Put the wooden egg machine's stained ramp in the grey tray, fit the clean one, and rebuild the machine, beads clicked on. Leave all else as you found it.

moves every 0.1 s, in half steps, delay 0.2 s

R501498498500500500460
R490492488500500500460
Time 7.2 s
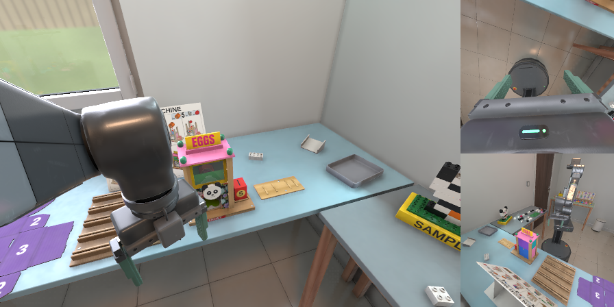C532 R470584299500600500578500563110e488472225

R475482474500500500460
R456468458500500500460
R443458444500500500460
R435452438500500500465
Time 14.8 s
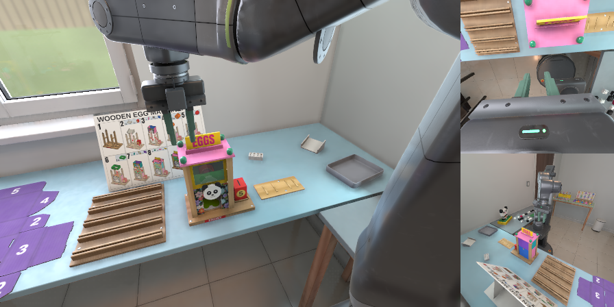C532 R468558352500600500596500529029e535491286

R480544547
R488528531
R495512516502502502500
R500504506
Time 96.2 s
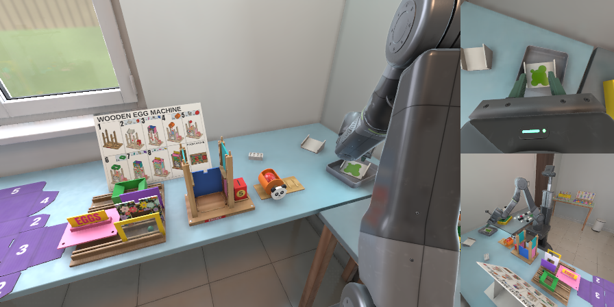C532 R612611416545576546572500430044e564504328

R449516590
R451516590502502500500
R455516593
R459516593500502500500
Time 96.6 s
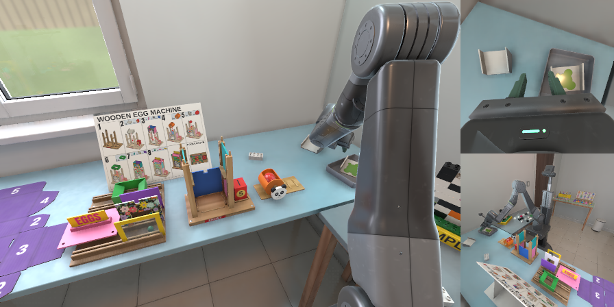C532 R601614434546577545571500429044e558512342

R463516587
R468514578
R477510558
R485508537
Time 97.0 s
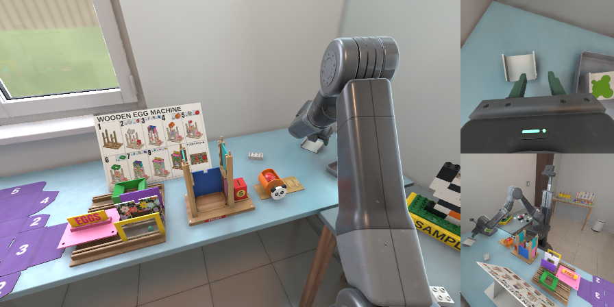C532 R593618454546577544569500428044e553524354

R493504517
hold
R498498498
hold
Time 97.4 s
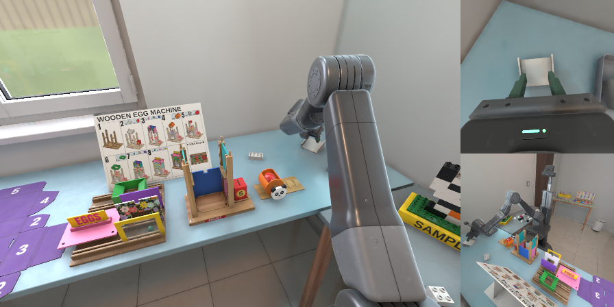C532 R590620462546577545570500428044e552528358

hold
hold
R500522500
R498544500
R498548500500498500500
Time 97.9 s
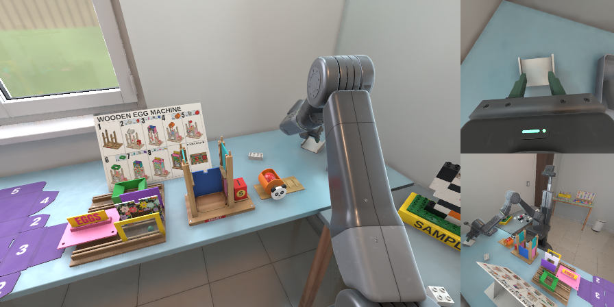C532 R590624462546577545570500428044e552529359

R498536498500498500517
R500518498
R500506498
hold
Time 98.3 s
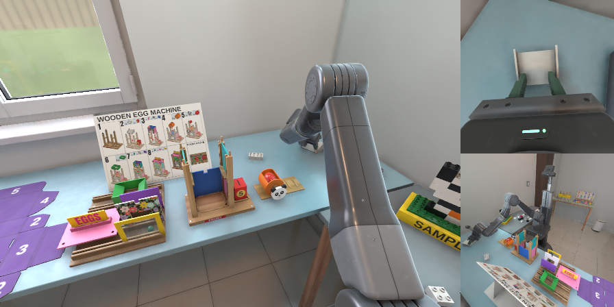C532 R590630462546577545570500429044e553533362

hold
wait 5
R500498496
hold
hold
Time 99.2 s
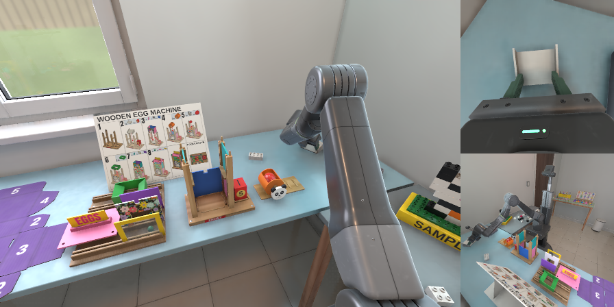C532 R590630462546577545570500429059e553533361

hold
R491476487500498500500
R480456472500494500500
R462450447502488500500
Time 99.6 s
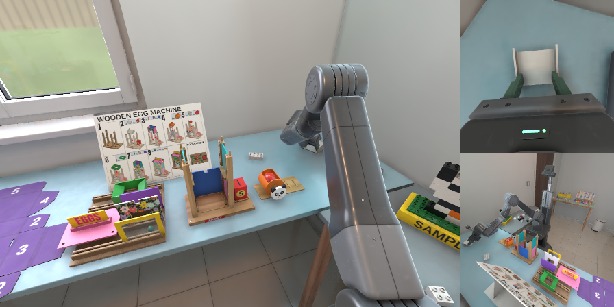C532 R589628460545577545571500430059e553531360

R446462423502482500500
R437466413500480500500
R437468411500480500500
R437470411500478500500
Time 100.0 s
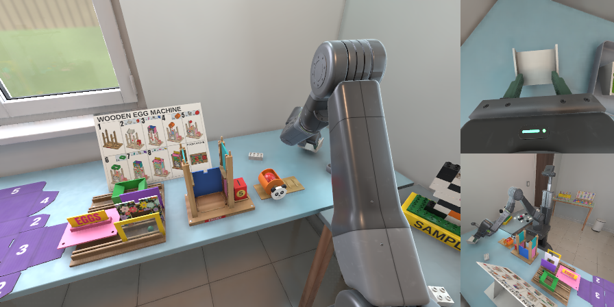C532 R579620446540576551578500438059e550517347

R437470409500478500500
R435470409500480500500
R435472411500480500500
R437472411498478500500
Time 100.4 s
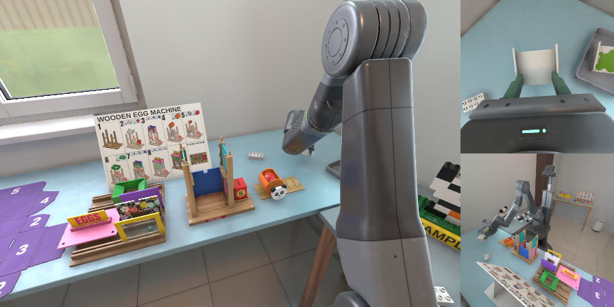C532 R565614427532576557587500451059e547505331

R437472411498478500500
R435476409500478500500
R435482407500480502500
R435488407500480502500
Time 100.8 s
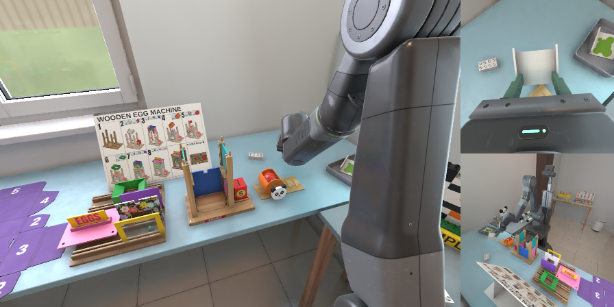C532 R552608408523576561594500466059e546496313

R433494408500478500500
R433498408500478500500
R435500409500478500500
R435500407500478500500
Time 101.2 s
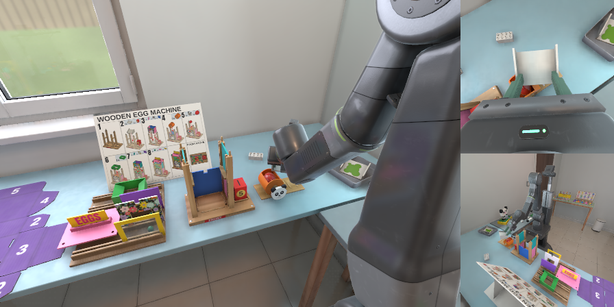C532 R536607385511576564598500483059e546491297

R433502406500478502500
R433506408500480502500
R433512410500480500500
R428520416498478500500
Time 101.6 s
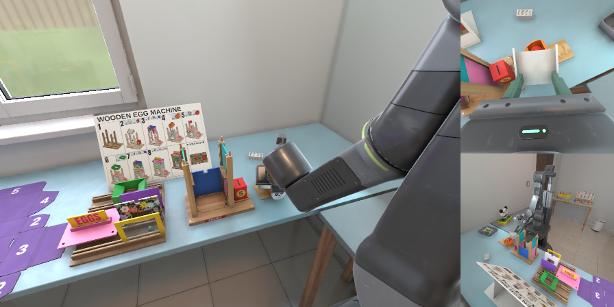C532 R522608365502576565600500498059e548489284

R422528426498476500500
R408532445500476500500
R398532466500478502500
R395530484500478502500
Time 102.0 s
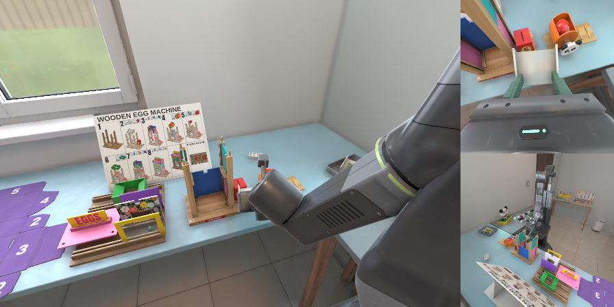C532 R507613352492576564599499513059e544489284

R402528494500480500500
R424524498500486500500
R450520500500490502500
R476510500
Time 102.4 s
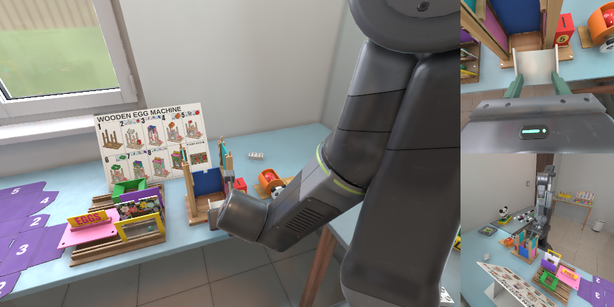C532 R487619349484576563597499526059e530493293

hold
hold
hold
hold
hold
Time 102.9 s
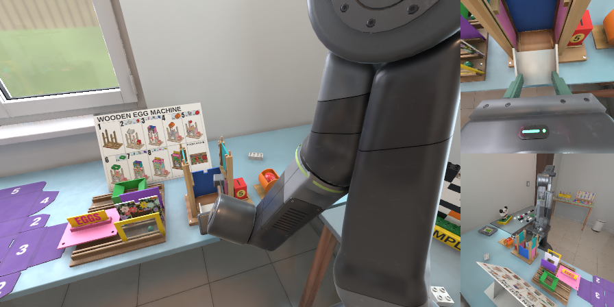C532 R484621349482576562596500528059e528494295

R502500502
R502500504
hold
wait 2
R497502518
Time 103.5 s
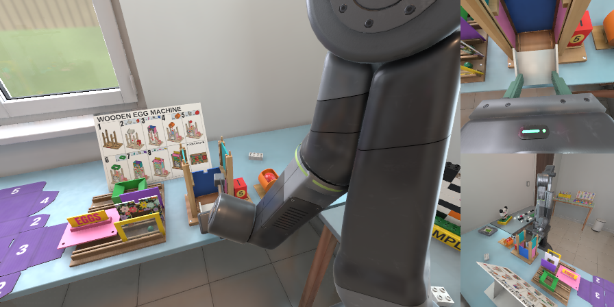C532 R484621350482576562596500528059e528494295

R491506537
R483510557
R481510565502500500500
R483510567504500500500
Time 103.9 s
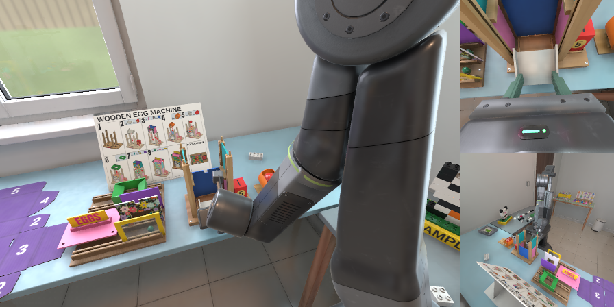C532 R481622359482576562596500528059e526495300

R483508561
R486506547
R491504533502500502500
R497504518
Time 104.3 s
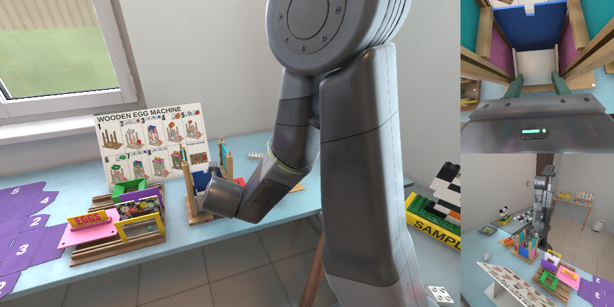C532 R478624371482575563596500528059e522499309

R500504506504500502500
R500506498
R502508498502500500500
R502504496
